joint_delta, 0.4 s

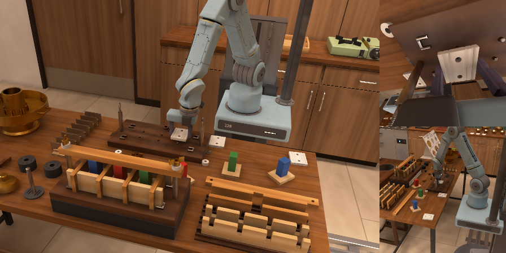R joints 23 30 -2 126 -4 29 -36, 423 -170 62, -1 0 -100, 0 -100 0, 57. Torso joints 539. Base. Camera 1417 53 704, -84 -18 -51, -24 97 5

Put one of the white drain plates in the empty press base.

R495513495492498493505489
